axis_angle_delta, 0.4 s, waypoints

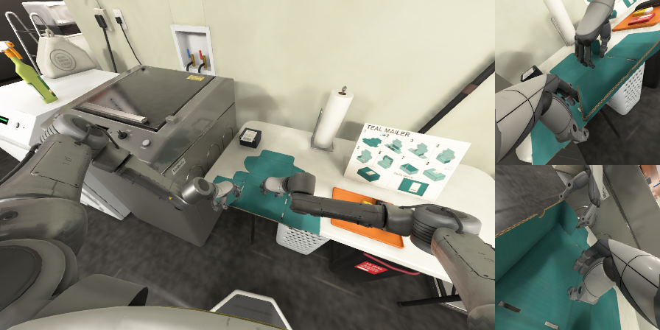R 600 -10 795, 30 -3 -95, 22 98 4, 35, tips 14 25 134, 25 76 135, 6 77 135, -11 78 131. L 524 166 793, 2 -12 -99, -88 47 -8, 59, tips 12 -13 134, 25 -87 136, 6 -89 135, -11 -89 131. Base. Head 11 46. Camera 136 17 1466, 68 13 -72, 19 -98 0

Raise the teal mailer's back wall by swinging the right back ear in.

right position: 1.9 -2.5 3.7; rotation: -0.12 0.99 0.06 10.4; gripper: 3.3; thumb: 0.0 0.0 0.0; index: 0.0 -0.2 0.0; middle: 0.0 -0.2 0.0; ring: 0.0 -0.2 0.0
left position: 0.7 -0.6 5.8; rotation: -0.47 -0.12 -0.88 1.7; gripper: 5.9; thumb: 0.0 0.0 0.0; index: 0.0 -0.1 0.0; middle: 0.0 0.0 0.0; ring: 0.0 0.0 0.0
base: 0.0 0.0 0.0
